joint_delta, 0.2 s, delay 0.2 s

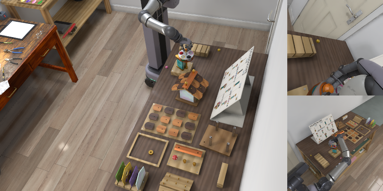R joints 144 78 41 68 -51 -77 -59, 468 -457 178, 0 0 -100, 74 68 0, 14, tips 13 25 105, 20 51 105, 6 52 105, -8 36 48. Torso joints 737. Base. Camera 1224 -1727 1527, -45 46 -77, 81 57 -13

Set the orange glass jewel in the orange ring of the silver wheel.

R504496501497500494503508t500496500i500506500m500505500r500500500 B500500500
